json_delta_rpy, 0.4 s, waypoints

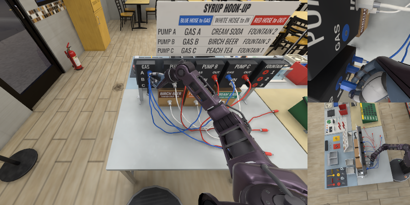R 630 -74 290, 65 76 -3, -6 1 -100, 10, tips 13 26 104, 21 49 105, 5 47 105, -8 36 47, -18 35 43. Base. Head -9 49. Camera 127 -14 663, 65 -10 -75, -15 -99 0

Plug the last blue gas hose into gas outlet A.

{"arm": {"position": {"x": 5.3, "y": -2.1, "z": 0.9}, "rotation": {"roll": 0.1, "pitch": 0.5, "yaw": -0.5}, "grip": 0.00, "thumb": {"thumb_x": 5.4, "thumb_y": 29.6, "thumb_z": -14.0}, "index": {"index_x": -4.0, "index_y": -15.0, "index_z": -7.0}, "middle": {"middle_x": -1.0, "middle_y": -15.0, "middle_z": -9.0}, "ring": {"ring_x": -0.1, "ring_y": 0.2, "ring_z": -0.1}, "little": {"little_x": 0.3, "little_y": 0.0, "little_z": -0.1}}, "base": {"forward": 0.0, "left": 0.2, "turn_left": 0.0}, "head": {"pan": 0.0, "tilt": -0.1}}
